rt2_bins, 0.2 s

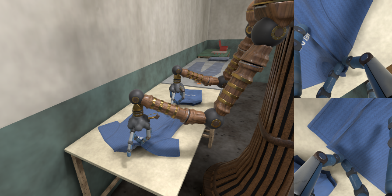R 585 -142 888, 0 -1 -100, 100 -7 0, 0, tips 0 -11 177, 133 0 168, 0 7 175, -136 0 166. L 626 455 888, 0 0 -100, -100 7 0, 0, tips 0 10 175, 115 0 177, 0 -9 173, -116 0 177. Base. Camera 218 1127 1492, 42 -82 -39, -90 -44 -6

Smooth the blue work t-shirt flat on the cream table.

0 132 128 137 129 127 128 252 128 130 128 128 128 128 128 126 128 128 128 128 132 128 137 128 128 128 254 128 128 128 128 128 128 128 128 128 128 128 128 128 128 128
